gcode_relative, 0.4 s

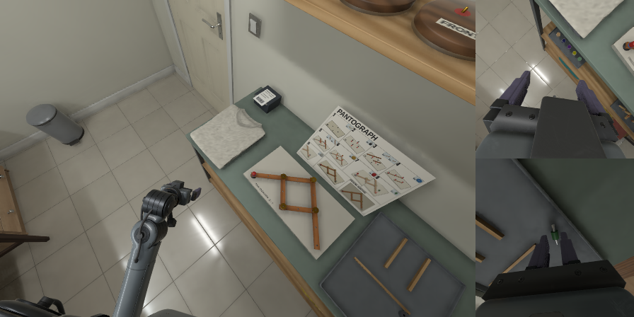R 96 -697 48, 0 0 -100, -94 -34 0, 25. L 369 261 157, 47 2 -88, 1 -100 -2, 94. Base. Camera 220 14 860, 42 10 -90, 23 -97 0

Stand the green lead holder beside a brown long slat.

T1 G91 G1 X-0.4 Y0.2 Z-25.2 A0.0 B0.0 C0.0 S24.4
